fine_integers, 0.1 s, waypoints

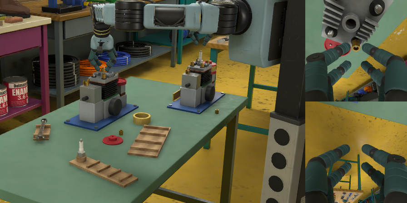R 548 -247 220, 16 -25 -96, 84 54 0, 19, tips 19 -18 131, 19 17 131, -19 17 131, -19 -17 131. L 569 296 183, 21 -21 -96, 72 70 0, 18, tips 18 17 131, 19 -17 131, -19 -17 131, -19 17 131. Base. Camera -837 1414 648, 67 -67 -32, -69 -72 3
54780,-24675,21970,13797,25183,-2125,1869,1860,-1778,13098,1857,1712,13096,-1857,1726,13074,-1857,-1692,13126,56866,29565,18279,11125,26375,-1660,1847,1820,1743,13070,1857,-1724,13079,-1857,-1684,13100,-1857,1707,13084,0,0,0

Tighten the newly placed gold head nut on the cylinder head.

54796,-24725,21889,13719,25248,-2099,1841,1861,-1784,13095,1857,1658,13100,-1857,1736,13069,-1857,-1617,13077,56836,29561,18265,11154,26371,-1672,1843,1815,1734,13069,1857,-1732,13074,-1857,-1711,13109,-1857,1633,13090,4,9,-4
